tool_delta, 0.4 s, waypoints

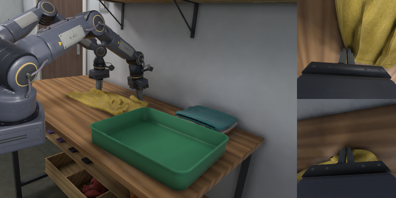R -15 374 1179, 17 97 18, 69 2 -72, 4. L -250 377 1283, 0 100 -1, -61 -1 -79, 3. Base. Camera 392, 3 30 95, 100 -8 0

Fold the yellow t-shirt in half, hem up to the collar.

R512503487501504520499 L500489494500499500497
